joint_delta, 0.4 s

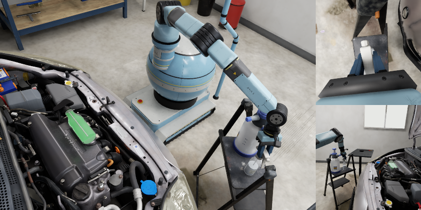R joints -63 73 42 59 -61 53 -123, 319 900 728, 16 23 -96, 82 -58 0, 29. Camera 1193 1031 1721, -49 -49 -72, -76 64 9

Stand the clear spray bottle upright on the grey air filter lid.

R503482505505509512496471
